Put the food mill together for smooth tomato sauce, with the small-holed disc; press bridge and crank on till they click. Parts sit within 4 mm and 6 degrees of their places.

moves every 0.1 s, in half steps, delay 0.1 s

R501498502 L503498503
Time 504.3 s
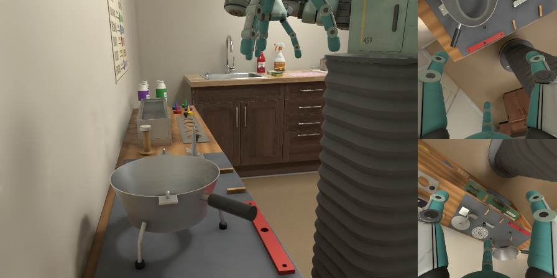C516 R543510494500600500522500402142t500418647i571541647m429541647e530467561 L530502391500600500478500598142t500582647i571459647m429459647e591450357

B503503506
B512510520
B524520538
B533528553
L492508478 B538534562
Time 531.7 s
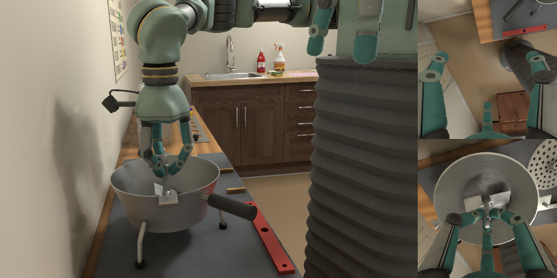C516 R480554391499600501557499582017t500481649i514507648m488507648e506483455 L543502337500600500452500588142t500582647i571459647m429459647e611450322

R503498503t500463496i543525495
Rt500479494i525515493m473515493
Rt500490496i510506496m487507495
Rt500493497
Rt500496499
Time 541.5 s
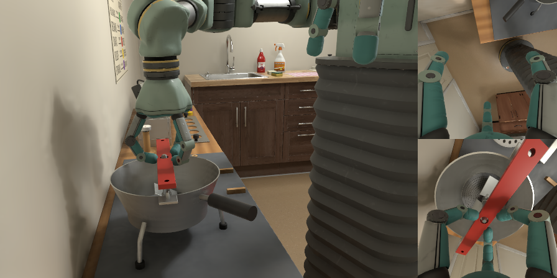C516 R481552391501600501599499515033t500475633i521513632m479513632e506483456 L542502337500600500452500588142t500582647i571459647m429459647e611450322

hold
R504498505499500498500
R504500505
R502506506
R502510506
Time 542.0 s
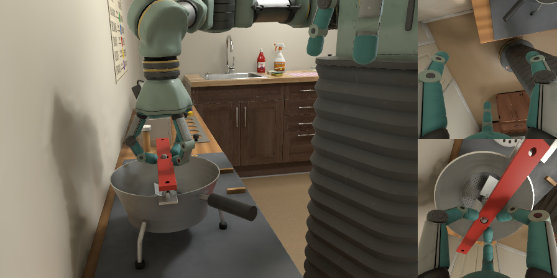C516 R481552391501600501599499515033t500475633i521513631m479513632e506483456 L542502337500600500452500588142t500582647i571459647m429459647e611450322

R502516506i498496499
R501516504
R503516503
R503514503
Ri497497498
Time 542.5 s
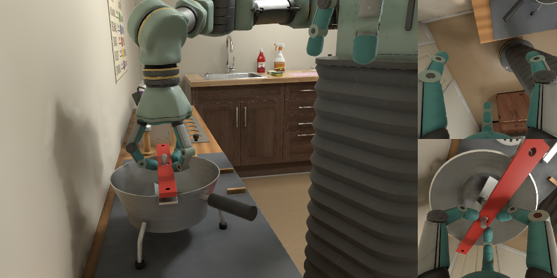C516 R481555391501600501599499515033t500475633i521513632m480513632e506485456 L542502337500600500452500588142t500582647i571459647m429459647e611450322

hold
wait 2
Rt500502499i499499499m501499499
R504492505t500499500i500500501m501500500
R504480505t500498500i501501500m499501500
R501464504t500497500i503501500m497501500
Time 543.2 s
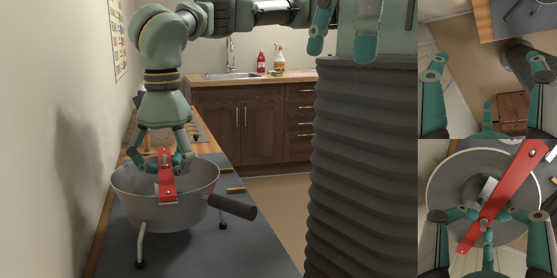C516 R481557391501600501599499515033t500475633i521514632m480513632e506486456 L542502337500600500452500588142t500582647i571459647m429459647e611450322

R495454504498500501500t500497500i504502500m496502500
R488454502t500494502i508504504m492504504
R473466502497502503500t500491508i514507514m485507514
R460484499t500482513i516508513m486507512
R463504499m488506509
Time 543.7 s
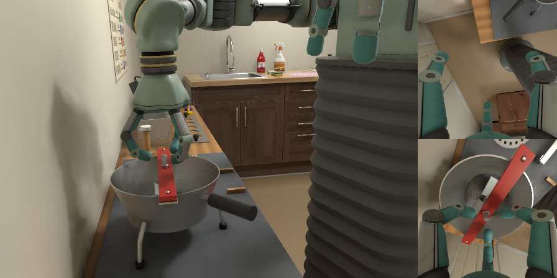C516 R479549391501600500599499515052t500467636i530518638m471518638e506482456 L543502337500600500452500588142t500582647i571459647m429459647e611450322

R476520499
R488528502i502501501
R498532504
R502532506
R502538506
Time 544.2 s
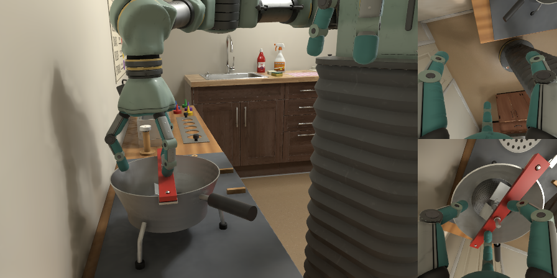C516 R474551390500600499599500515079t500452646i541525646m459525646e508484452 L543502337500600500452500588142t500582647i571459647m429459647e611450322

R501538504
Ri501501502m499500501
hold
Ri501501503
Rm498500502
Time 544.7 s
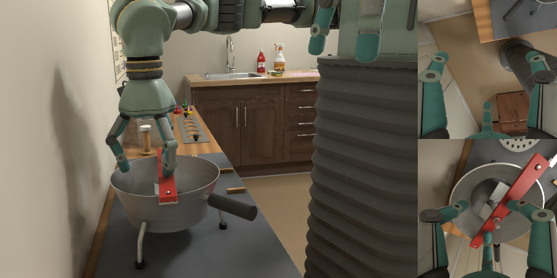C516 R474552390501600499599499514079t500452646i541523645m459524645e509485450 L543502337500600500452500588142t500582647i571459647m429459647e611450322

hold
R499528506m498501502
R499518506i501502503
R498504504i501502504m498501503
R498492504
R501486504i502502503
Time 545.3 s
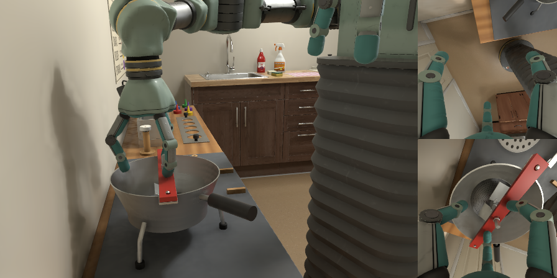C516 R474551390501600500599499515079t500452646i541523646m459524646e509484450 L543502337500600500452500588142t500582647i571459647m429459647e611450322

R502482506i503501501
R504482505m500500499
Ri501499498m501499498
Ri499499498
hold
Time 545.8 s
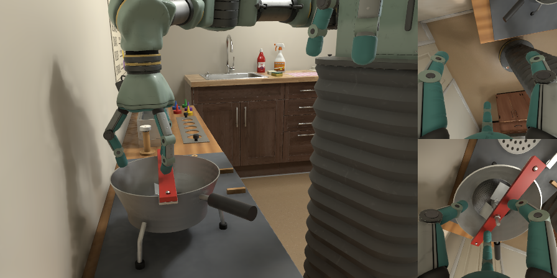C516 R474549390500600500599500515081t500452646i543525648m458524647e508482452 L542502337500600500452500588142t500582647i571459647m429459647e611450322

hold
hold
hold
Rt500495502i504502501m496503501
Rt500484503i514508502m486508502
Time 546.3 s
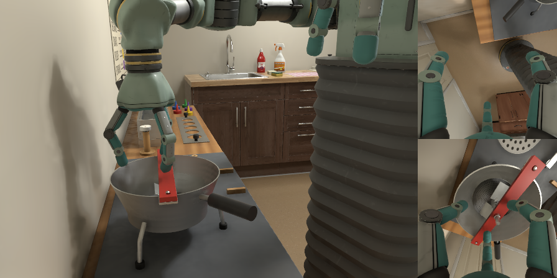C516 R474549390500600499599500515080t500452646i542524647m458524647e508482452 L542502337500600500452500588142t500582647i571459647m429459647e611450322

Rt500475502i523513501m477514502
Rt500476499i524514498m476514499
Rt500481497
hold
hold
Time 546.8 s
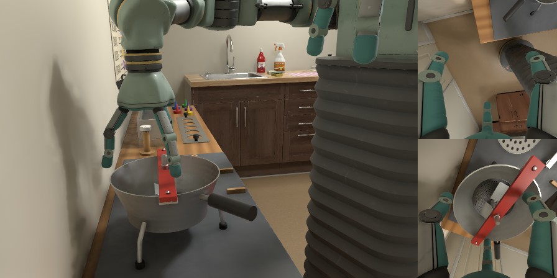C516 R474549390500600499599500515141t500422648i568539647m431540648e508482452 L542502337500600500452500588142t500582647i571459647m429459647e611450322

Rt500499500
R504494507t500506500i496498500m503498499
R505478509500506500500t500513500i489494500m510494500
R508460516500514500500t500512500i490494500
R518450537500526500500t500509500i491494500m509495500e477480547
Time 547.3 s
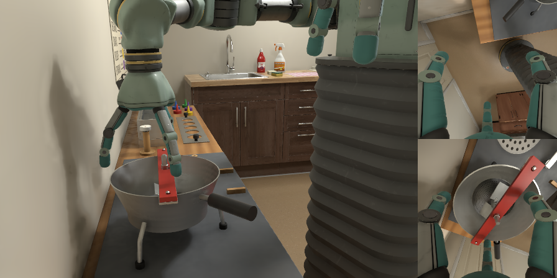C516 R474548390500600500599500514135t500424647i565538647m434538647e508481453 L542502337500600500452500588142t500582647i571459647m429459647e611450322

R530452566500538500500t500506500i490494500m509495500e460480584
R543468597499544498500t500505500i490494500m509495500
R553482622499546498500t500505500i490494500m509495500
R562496638499546498500t500507500i490494500m509495500
R565504646502546499500t500508500i490494500m509495500
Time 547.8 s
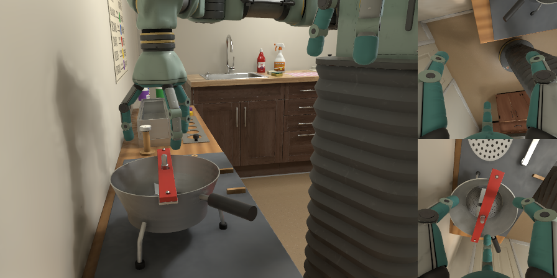C516 R479541403500600499599500490104t500436647i550528647m448530647e499477472 L542502337500600500452500588142t500582647i571459647m429459647e611450322

R566526640502540499500t500508500i490494500m509495500
R563548630502530499500t500508500i490494500m510494500
R551578606500518497500t500508500i489494500m510494500
R540598581t500508500i489494500m510494500
R526608551t500511500i495497500m511494500
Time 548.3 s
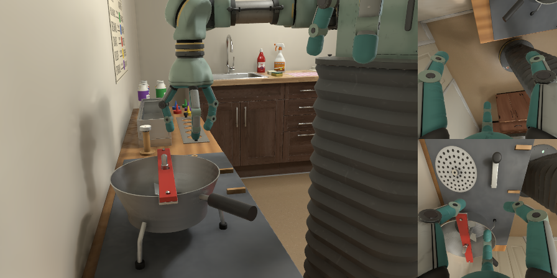C516 R492547429499600499594500465073t500449647i535520647m463522647e495483500 L543502337500600500452500588142t500582647i571459647m429459647e611450322

R517610530t500512500i495497500m505497500
R509592514t500512500m506497500
R505572506t500504499i496498499m504498499
R503546503t500513496i482490493m519489493
R504528502t500506500i499500500m501499500
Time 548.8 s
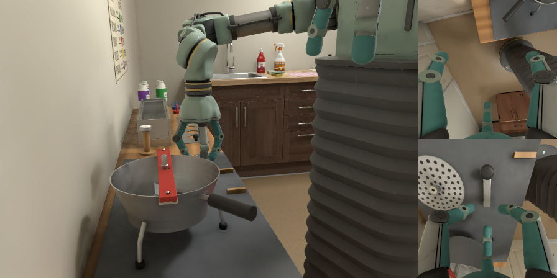C516 R495568436501600499593499464048t500465647i526515647m473516647e497496506 L542502337500600500452500588142t500582647i571459647m429459647e611450322

R503514500t500511497i489494495m511493495
R501506502t500499502i508504503m492504503
hold
Rt500496502m492505503
Ri504502501
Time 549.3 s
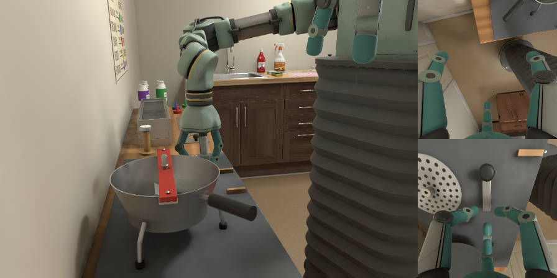C516 R495572436501600499593499464036t500472646i522512646m478512646e497498506 L542502337500600500452500588142t500582647i571459647m429459647e611450322

hold
hold
hold
R502496499
hold
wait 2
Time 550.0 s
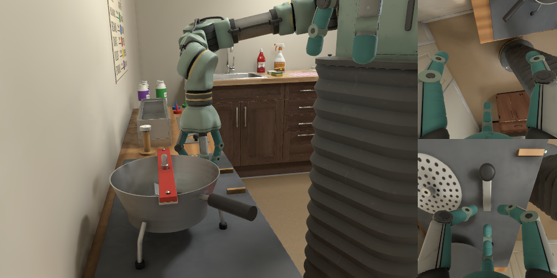C516 R495572436501600499593499464043t500471647i526514647m475515647e497498506 L542502337500600500452500588142t500582647i571459647m429459647e611450322

hold
R501510502501500502500
R500524500
R501538502
R501544502501500502500
R501544502
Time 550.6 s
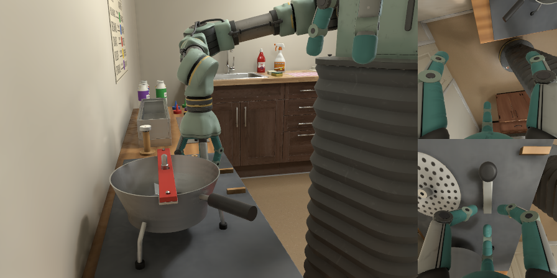C516 R495576436500600500593500464043t500471647i526514647m475515647e498500505 L542502337500600500452500588142t500582647i571459647m429459647e611450322

R501540502
R503530500
R503520500
hold
hold
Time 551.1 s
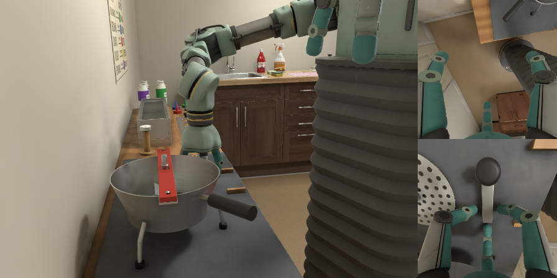C516 R495583436500600500593500464043t500471647i526514647m475515647e499505503 L542502337500600500452500588142t500582647i571459647m429459647e611450322

hold
R501498502
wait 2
Rt500509500i492496500m508496500
Rt500513500i489494500m511494500
Rt500513500i489494500m511494500
Rt500504499i494497499m506497499
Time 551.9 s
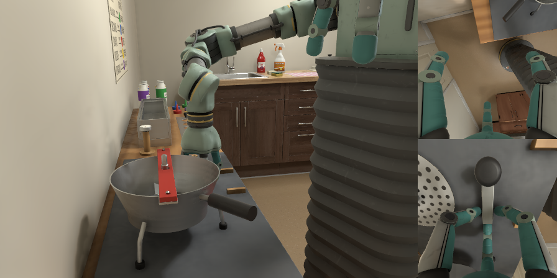C516 R495584436500600500593501464029t500478647i520512647m480512647e499505503 L542502337500600500452500588142t500582647i571459647m429459647e611450322

Rt500508496i490494495m510494495
Rt500516492i480488488m519488488
Rt500519490i478487485m522487485
Ri479488486m520488487
R501486502t500517491
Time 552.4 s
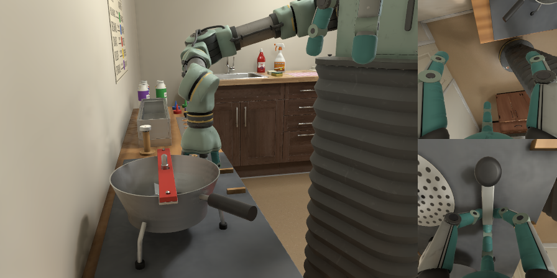C516 R495584436500600500593501464014t500485646i513508646m488507645e499505503 L542502337500600500452500588142t500582647i571459647m429459647e611450322

R501468502
R502436499i480487487
R502402496
R499372486t500518490i478486485m521487485
R492356471t500521488i475485482m524486482
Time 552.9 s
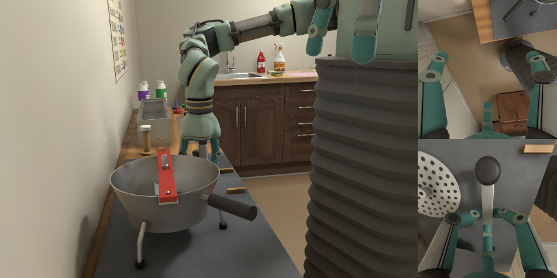C516 R494573435499600500593501464013t500485646i513508646m488507645e498501504 L542502337500600500452500588142t500582647i571459647m429459647e611450322

R483356444500498500500t500523486i473484479m527484480
R476366417t500524486i471483478m527484479
R468388392500496500500
R460410372500496500500
R455428363500496500500
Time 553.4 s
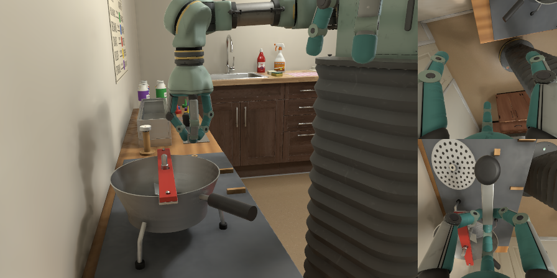C516 R490547421499600500594501465013t500486646i513508645m488507645e496484494 L542502337500600500452500588142t500582647i571459647m429459647e611450322

R455440363500496500500
R462452378
R469464399
R477480428
R486502457
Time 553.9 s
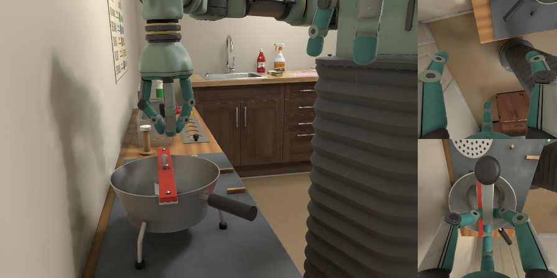C516 R481537395500600501594500467013t500486646i513508645m488507645e502476465 L542503337500600500452500588142t500582647i571459647m429459647e611450322

R492516481
R496520495
R500516500
hold
hold
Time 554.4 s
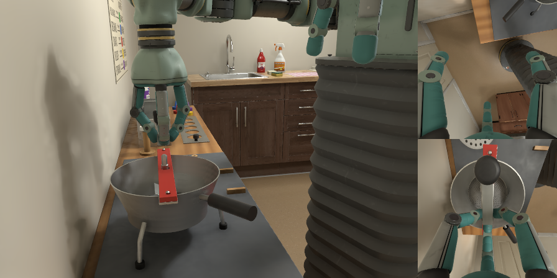C516 R479540390500600500594500467013t500486646i513508645m488507645e505478457 L542502337500600500452500588142t500582647i571459647m429459647e611450322

Rt500519489i477485484m521487485
Rt500517491i480487487m519488488
hold
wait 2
R501496507
R502496509
